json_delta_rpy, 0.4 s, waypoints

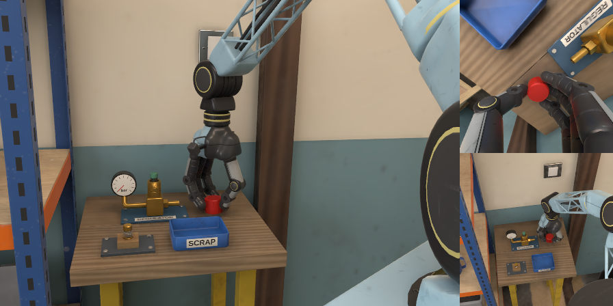R 734 -246 34, 0 0 -100, 96 27 0, 35, tips 0 -27 176, 30 16 178, 0 31 180, -30 17 178. Camera -7 376 398, 72 -65 -25, -66 -75 3

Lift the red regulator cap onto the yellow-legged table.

{"arm": {"position": {"x": -0.5, "y": 0.0, "z": -3.4}, "rotation": {"roll": 0.0, "pitch": 0.5, "yaw": 0.0}, "grip": 0.32, "thumb": {"thumb_x": 0.0, "thumb_y": -14.4, "thumb_z": -0.5}, "index": {"index_x": 0.0, "index_y": 0.5, "index_z": 0.1}, "middle": {"middle_x": 0.0, "middle_y": 4.1, "middle_z": 0.0}, "ring": {"ring_x": 0.0, "ring_y": -0.1, "ring_z": 0.0}}}
